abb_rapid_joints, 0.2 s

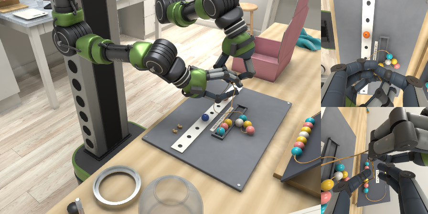R joints -4 -7 106 25 -62 -37, 590 -72 125, 80 59 -11, 8 7 99, 13, tips 0 -16 146, 12 15 146, -12 15 147. L joints -32 19 95 -20 -80 -150, 566 -35 120, 0 0 -100, 100 1 0, 0, tips 0 7 129, 12 -3 128, -12 -9 131. Torso joints 648. Base. Camera 805 -717 523, -49 65 -59, 80 60 0
T_ROB_R: MoveAbsJ [-3.9,-7.0,106.2,24.5,-62.2,-37.0], vmax, fine, tool0;
T_ROB_R: g_MoveTo 13.3;
T_ROB_R: Set_thumb [0.0,-15.7,145.9];
T_ROB_R: Set_index [11.5,14.5,146.3];
T_ROB_R: Set_middle [-11.5,14.8,146.8];
T_ROB_L: MoveAbsJ [-31.8,19.2,95.1,-20.5,-79.7,-150.5], vmax, fine, tool0;
T_ROB_L: g_MoveTo 0.0;
T_ROB_L: Set_thumb [0.0,7.2,129.0];
T_ROB_L: Set_index [11.5,-2.6,127.9];
T_ROB_L: Set_middle [-11.5,-8.9,131.4];
Set_torso [647.9];
Set_base [0.0,0.0,0.0];

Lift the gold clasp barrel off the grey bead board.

T_ROB_R: MoveAbsJ [-3.7,-5.4,104.5,24.6,-62.3,-37.2], vmax, fine, tool0;
T_ROB_R: g_MoveTo 12.5;
T_ROB_R: Set_thumb [0.0,-16.5,145.7];
T_ROB_R: Set_index [11.5,14.3,146.3];
T_ROB_R: Set_middle [-11.5,13.7,146.7];
T_ROB_L: Set_thumb [0.0,3.0,126.7];
T_ROB_L: Set_index [11.5,-1.7,127.2];
T_ROB_L: Set_middle [-11.5,3.0,122.4];
Set_base [0.0,-0.1,0.0];
